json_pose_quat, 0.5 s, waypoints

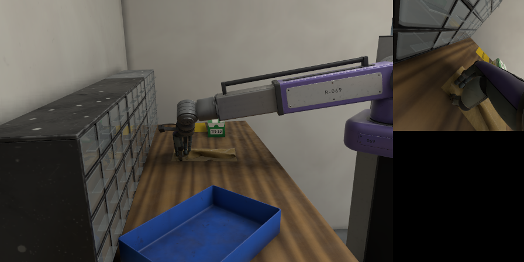R 347 -630 18, -5 -6 -100, -57 -82 8, 24, tips 15 28 122, 21 67 123, 4 67 123, -12 67 120, -28 69 108. Camera 1093 163 423, -70 -66 -28, -68 73 -3
{"arm": {"position": [0.347, -0.630, 0.018], "rotation": [0.035, 0.953, -0.300, -0.013], "gripper": 0.024, "thumb": [0.015, 0.028, 0.122], "index": [0.021, 0.067, 0.123], "middle": [0.004, 0.067, 0.123], "ring": [-0.012, 0.067, 0.120], "little": [-0.028, 0.069, 0.108]}}

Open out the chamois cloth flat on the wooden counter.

{"arm": {"position": [0.347, -0.631, 0.017], "rotation": [0.007, 0.954, -0.300, -0.004], "gripper": 0.012, "thumb": [0.015, 0.034, 0.122], "index": [0.021, 0.060, 0.123], "middle": [0.004, 0.060, 0.123], "ring": [-0.012, 0.060, 0.120], "little": [-0.028, 0.062, 0.108]}}
